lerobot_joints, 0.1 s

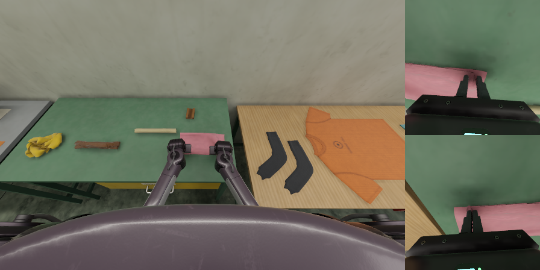R joints -2 -4 -22 86 26 -62 -4, 496 -93 902, 37 1 -93, 1 100 1, 2. L joints -1 -5 -17 85 23 -62 -7, 508 117 901, 37 0 -93, 0 100 0, 18. Torso joints 944. Base. Head 0 56. Camera 125 0 1643, 56 0 -83, 0 -100 0
{"right_j1.pos": -1.7, "right_j2.pos": -3.9, "right_j3.pos": -21.8, "right_j4.pos": 85.9, "right_j5.pos": 25.8, "right_j6.pos": -62.5, "right_j7.pos": -3.9, "right_grip.pos": 2, "left_j1.pos": -1.0, "left_j2.pos": -5.0, "left_j3.pos": -16.7, "left_j4.pos": 85.1, "left_j5.pos": 23.4, "left_j6.pos": -62.0, "left_j7.pos": -7.4, "left_grip.pos": 16, "t1.pos": 943.8, "forward.pos": 0.0, "left.pos": 0.0, "turn_left.pos": 0.0, "pan.pos": -0.1, "tilt.pos": 56.1}

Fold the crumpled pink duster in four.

{"right_j1.pos": -1.8, "right_j2.pos": -3.5, "right_j3.pos": -21.8, "right_j4.pos": 86.1, "right_j5.pos": 25.8, "right_j6.pos": -62.6, "right_j7.pos": -4.1, "right_grip.pos": 36, "left_j1.pos": -1.0, "left_j2.pos": -4.6, "left_j3.pos": -16.6, "left_j4.pos": 85.2, "left_j5.pos": 23.4, "left_j6.pos": -62.0, "left_j7.pos": -7.6, "left_grip.pos": 36, "t1.pos": 943.7, "forward.pos": 0.1, "left.pos": 0.0, "turn_left.pos": 0.0, "pan.pos": -0.1, "tilt.pos": 56.0}
